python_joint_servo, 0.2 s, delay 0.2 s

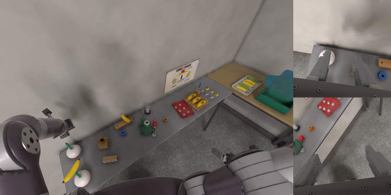R joints 87 28 24 130 93 47 21, 233 -436 215, 73 1 -69, -26 -92 -28, 94. L joints 24 -19 62 98 131 -3 52, 429 364 300, 52 28 -80, 47 -88 0, 48. Torso joints 784. Base. Camera 21 -11 883, 71 -9 -70, -12 -99 0
right.servo_j([1.527, 0.484, 0.414, 2.264, 1.622, 0.815, 0.372])
right.gripper.move(0.094)
left.servo_j([0.420, -0.336, 1.088, 1.718, 2.287, -0.056, 0.905])
left.gripper.move(0.048)
torso.move(0.784)
base.move(0.000, 0.000, 0.000)

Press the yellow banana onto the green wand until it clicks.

right.servo_j([1.526, 0.471, 0.442, 2.245, 1.618, 0.815, 0.378])
left.servo_j([0.163, -0.198, 0.987, 1.677, 1.953, -0.257, 1.512])
torso.move(0.785)
